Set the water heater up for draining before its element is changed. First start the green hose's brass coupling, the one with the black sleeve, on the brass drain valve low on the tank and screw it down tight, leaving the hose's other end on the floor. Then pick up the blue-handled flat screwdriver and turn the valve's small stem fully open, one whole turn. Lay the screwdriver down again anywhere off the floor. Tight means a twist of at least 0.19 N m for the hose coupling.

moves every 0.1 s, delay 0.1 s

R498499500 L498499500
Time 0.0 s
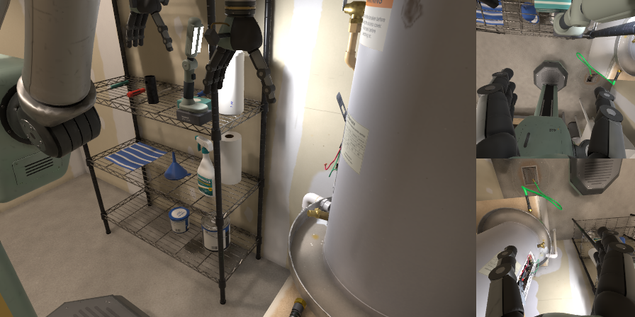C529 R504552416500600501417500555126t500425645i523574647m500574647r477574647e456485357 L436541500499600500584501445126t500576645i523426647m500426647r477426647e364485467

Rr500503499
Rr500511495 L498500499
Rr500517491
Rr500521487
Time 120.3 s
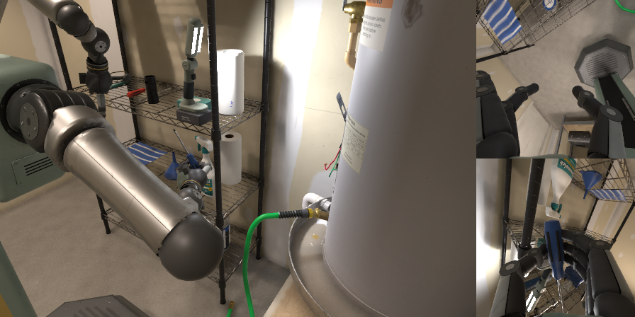C529 R469635476496512599405531493018t500481644i523516646m500517646r477518646e484591339 L388593496477595520538528412055t500537645i523399631m500465646r477399631e339488499

R542491500494508515500
R541491501495509515500
R539491503495510515500
R538491504496511515500
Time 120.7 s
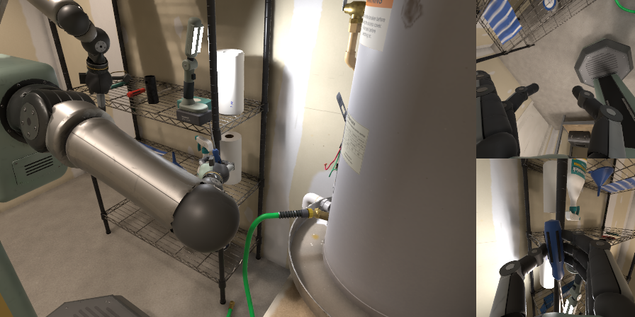C529 R487632476504520598400508503018t500481644i523516646m500517646r477518646e490578340 L388593496477595520538528412055t500537645i523399631m500465646r477399631e338488499

R538491505497511515500
R538492505498511515500
R536491505499512514500
R534491505499512514500
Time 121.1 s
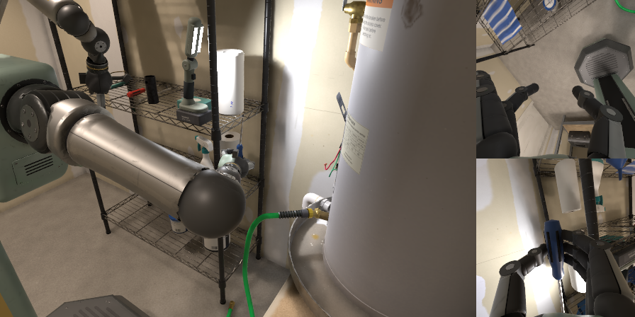C529 R505629478515526595403486519018t500481644i523516646m500517646r477518646e493573342 L388593496477595520538528412055t500537645i523399631m500465646r477399631e338488499

R533491507500512514500
R532492508500512514500
R529492509501512514500
R529491510502512514500r500484494
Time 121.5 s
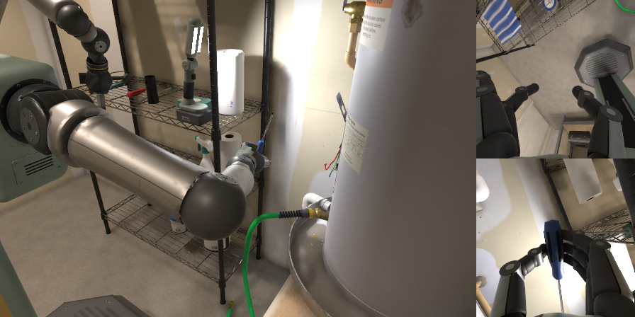C529 R520626481526530592413466536018t500481644i523516646m500517646r477518646e493575343 L388593496477595520538528412055t500537645i523399631m500465646r477399631e338488499

R527493511502512513500
R526493512503512513500e500523514
R524492514503512514500e501522517
R522492515503512514500
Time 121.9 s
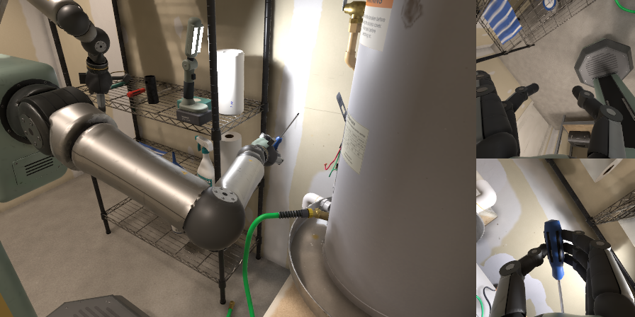C529 R532623486535533588430447548018t500481644i523516646m500517646r477517646e492584348 L388593496477595520538528412055t500537645i523399631m500465646r477399631e338488499

R521492516504512514500
R519493517504511513500
R517493519504511513500
R515493521504512513500
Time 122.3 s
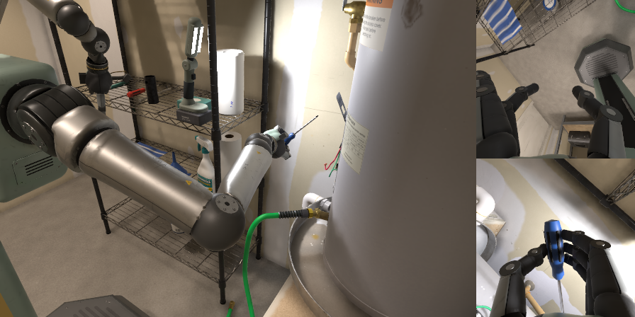C529 R542621493543536583452431555018t500481644i523516646m500517646r477517646e493594357 L388593496477595520538528412055t500537645i523399631m500465646r477399631e338488499

R512494521504512513500
R511494522505512513500
R510493524505512513500
R509493525504512513500
